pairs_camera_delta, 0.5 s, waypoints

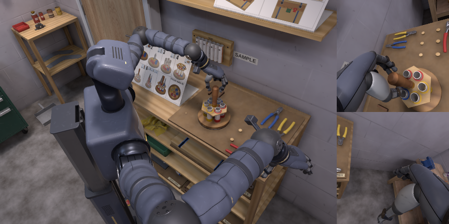R 350 177 770, 9 71 70, 96 -25 13, 96, tips 15 -12 123, 21 106 124, 4 106 125, -13 107 122, -28 104 102. L 224 -112 1201, 8 70 70, -99 -1 13, 37, tips 15 -20 124, 24 -73 126, 6 -73 125, -10 -40 65, -22 -39 58. Base. Camera 1004, -9 -71 -70

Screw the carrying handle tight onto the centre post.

R: position x=+0 y=+1 z=+0 | L: position x=+0 y=+1 z=+0 rotation rx=-5.2 ry=-41.8 rz=-41.9 grip=-1 thumb thumb_x=+0 thumb_y=+0 thumb_z=+0 index index_x=+0 index_y=+0 index_z=+0 middle middle_x=+0 middle_y=+0 middle_z=+0 ring ring_x=+0 ring_y=+0 ring_z=+0 little little_x=+0 little_y=+0 little_z=+1 | base forward=+0 left=+0 turn_left=+0.0
